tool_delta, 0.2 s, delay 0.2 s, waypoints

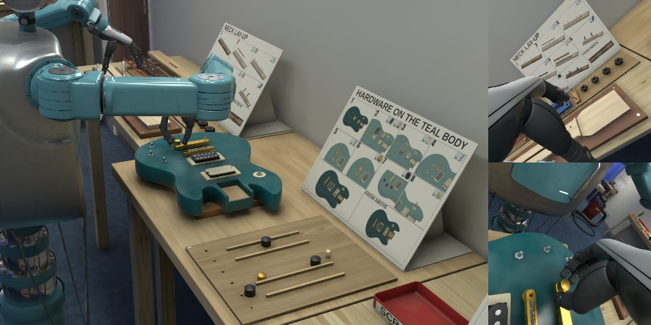R -168 668 1616, 0 100 0, -96 0 29, 22, tips 15 28 124, 24 65 125, 6 65 125. L -365 564 1928, 0 100 0, -85 0 -53, 96, tips 15 12 123, 21 -106 124, 4 -106 125. Base. Camera 1612, 1 41 91, 100 -1 0

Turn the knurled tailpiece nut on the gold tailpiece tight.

R500500500501500408499t500500500m500500500 L500500500500500500500 B500500500
